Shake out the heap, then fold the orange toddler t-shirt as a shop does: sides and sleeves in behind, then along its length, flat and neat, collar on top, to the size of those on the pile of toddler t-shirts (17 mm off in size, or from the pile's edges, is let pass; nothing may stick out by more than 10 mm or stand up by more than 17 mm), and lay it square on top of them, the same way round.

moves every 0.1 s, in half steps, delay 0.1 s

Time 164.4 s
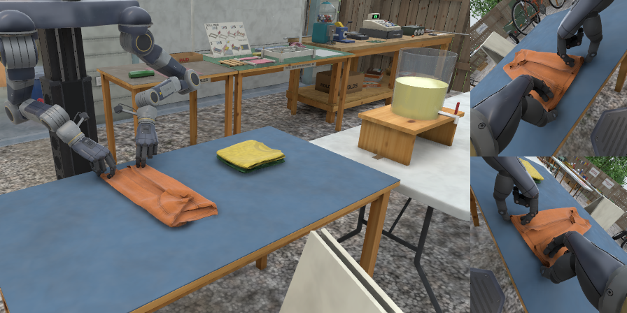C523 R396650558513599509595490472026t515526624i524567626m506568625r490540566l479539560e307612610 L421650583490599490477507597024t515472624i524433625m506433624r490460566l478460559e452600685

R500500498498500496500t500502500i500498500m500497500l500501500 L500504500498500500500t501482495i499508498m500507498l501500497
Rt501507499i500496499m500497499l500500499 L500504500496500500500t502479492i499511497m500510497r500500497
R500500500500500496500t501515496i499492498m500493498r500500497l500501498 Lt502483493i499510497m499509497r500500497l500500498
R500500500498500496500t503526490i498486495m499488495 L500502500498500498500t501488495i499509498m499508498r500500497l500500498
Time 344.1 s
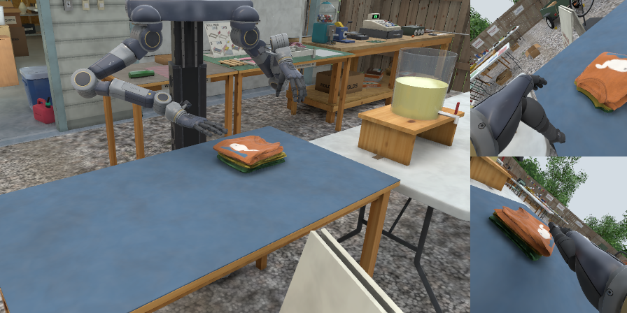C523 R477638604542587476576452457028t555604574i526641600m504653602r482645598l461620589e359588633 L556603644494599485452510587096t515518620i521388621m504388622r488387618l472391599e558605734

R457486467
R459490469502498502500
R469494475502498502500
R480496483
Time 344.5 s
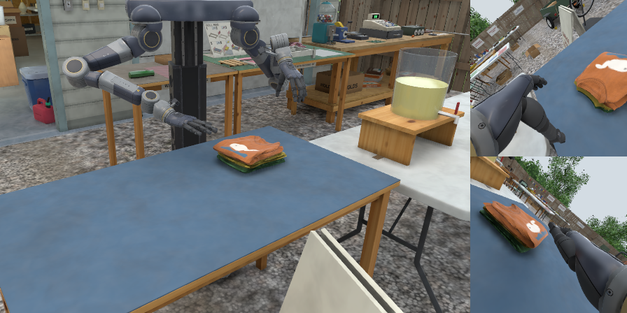C523 R468635596542588478577453458028t555604574i526641600m504653602r482645598l461620589e353579633 L556603644494599485452510587096t515518620i521388621m504388622r488387618l472391599e558605734

R490498494
hold
R498500502
hold
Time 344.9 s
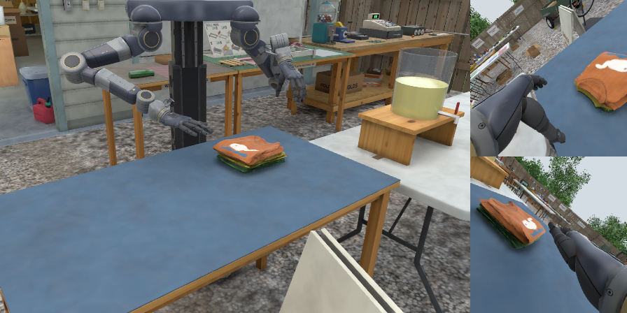C523 R467635595542588478578453458028t555604574i526641600m504653602r482645598l461620589e353578634 L556603644494599485452510587096t515518620i521388621m504388622r488387618l472391599e558605734

R498498500 Lt500501499i500499499m500499499r500499499l500497498
R494494498 L500496504
R488488494500502502500 L504492506498500500500t500503498i500496498m500496498r500497498l500496497
R480480487500504502500 L506486510t500504498
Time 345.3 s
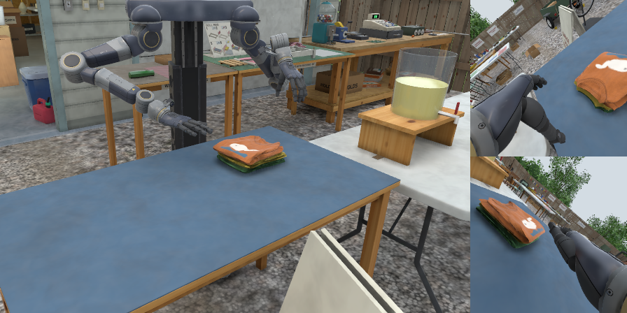C523 R466634594542588478578453458028t555604574i526641600m504653602r482645598l461620589e352576634 L556602645494599485452511587096t515519619i521387620m504387621r488386617l472389598e558605734

R476472485500504502500 L510482512498500498500i500496497m500496497r500496498l500496497
R472470483502504502500 L510480512496502498500t500504497i500497497m500497497r500496498l500497497
R470470481502506502500 L510478514t500503498i500497497m500497497r500496498l500497497e496504498
R470470481502506502500 L512478514498500500500t498505497i500495497m500496497r500496497l499496496e498506490
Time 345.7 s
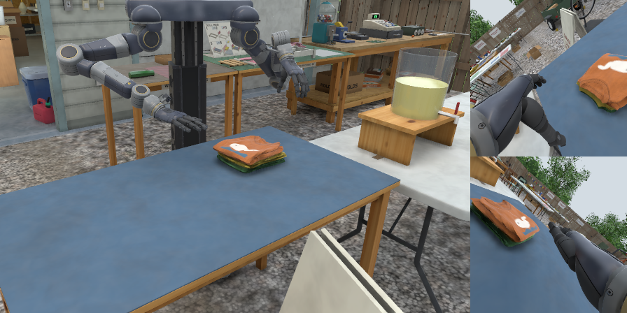C523 R460629590539589477577455455028t555604574i526641600m504653602r482645598l461620589e349566633 L558598647495598483452513587096t515523617i521383617m504382618r488381615l472386595e558605735

R470470481502506502500 L512480512498500500500t500505497i500495497m500495497r500496496l499494495e500504492
R470470481500506502500 L510482512498500498500t500506497i500495497m500495497r500495496
R470470481500506502500 L510480512t501504497i500496497m500496497r500496497
R470470481502504502500 L512480514498500498500t501504496i500496496m500496496r500495496l499496496
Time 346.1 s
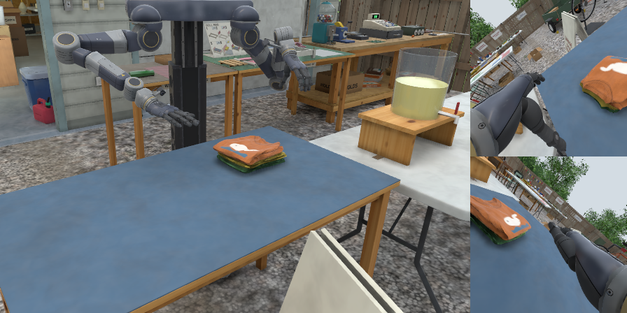C523 R454622585537590476575456451028t555604574i526641600m504653602r482645598l461620589e347556635 L560594649496598481452515587096t515530613i521377613m504377614r488376610l472382592e558604735

R472470481502504502500 L512480514496500498500i500497497m500496497l499496495e500502498
R472472481502506502500 L510480512t500504495i500496496m500496496r500496496l499495495e502502496
R474476485502506502500 L508482510498500500500t500504496i500496496m500496496r500496497l499496495e506494500
R480482487 L508488508m500497497e504494504
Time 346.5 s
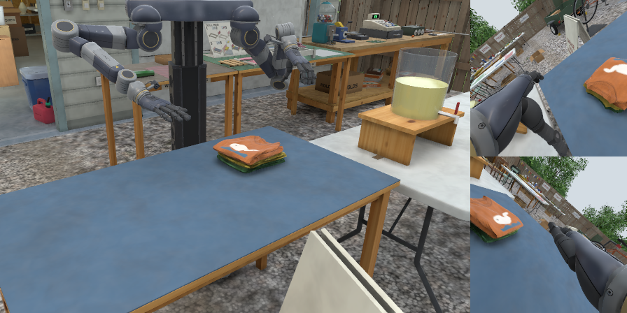C523 R447615581534591476574459447028t555604574i526641600m504653602r482645598l461620589e347546637 L563589652497598479453517586096t515535607i521372608m504371609r487371606l471379588e559603735

R488486492 L506492508m500498499l499496495e504496504
R494492498 Le502498502
hold
hold
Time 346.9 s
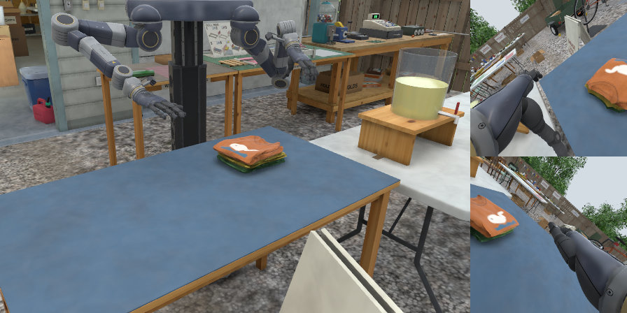C523 R445613579534591476574459447028t555604574i526641600m504653602r482645598l461620589e347543637 L564588653497598479453517586096t515536606i521370607m504369608r487369605l470376584e559603735

hold
hold
hold
hold
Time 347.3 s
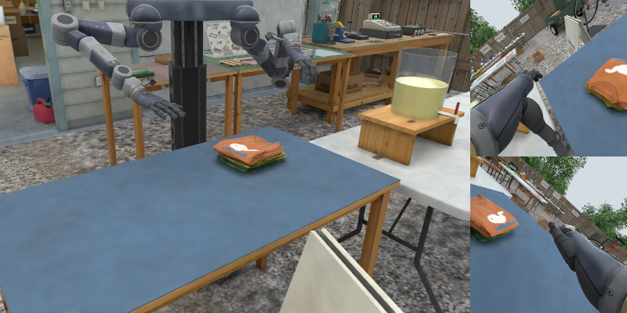C523 R445614579534591476574459447028t555604574i526641600m504653602r482645598l461620589e347543637 L564588653497598479453517586096t515536606i521370607m504369608r487369605l470375584e559603735

hold
hold
hold
hold
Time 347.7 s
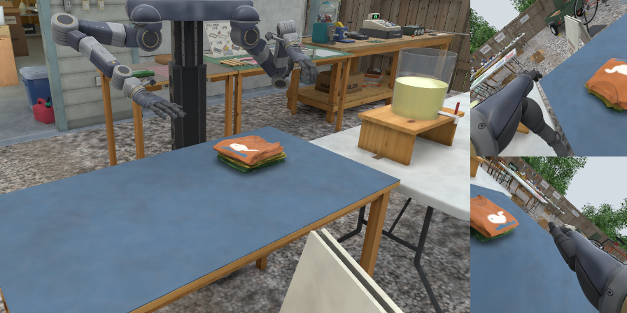C523 R445614579534591476574459447028t555604574i526641600m504653602r482645598l461620589e347543637 L564588653497598479453517586096t515536606i521370607m504369608r487369605l469375584e559603735

done
